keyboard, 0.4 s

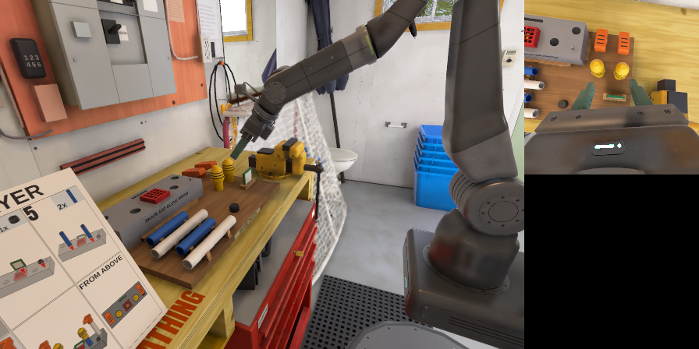R -72 238 744, -55 80 23, 25 -11 96, 64. Base. Camera 376, -1 39 92, 100 3 0

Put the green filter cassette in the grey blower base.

> d12 f22 w9 k6 e8
